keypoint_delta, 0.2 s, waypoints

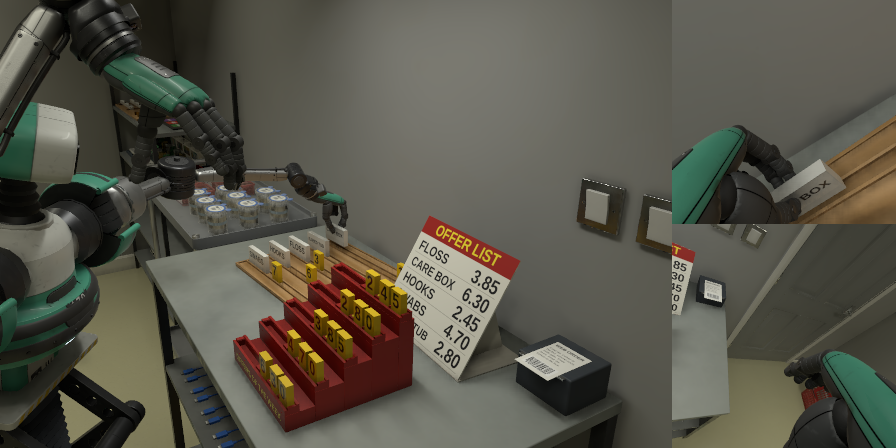R -173 161 622, 0 100 0, 99 0 -11, 96, tips 15 -12 123, 21 106 124, 4 106 125, -13 107 122, -28 104 102. L -6 586 1596, 10 99 7, -82 12 -56, 9, tips 15 -33 124, 23 -57 126, 6 -58 126, -10 -41 59, -21 -40 54. Base. Camera 660, 0 34 94, 100 1 0

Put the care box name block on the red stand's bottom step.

R499500500 L496471469507500505492502495t502485496i499507497m499508497r500499497l500499498 B500500500
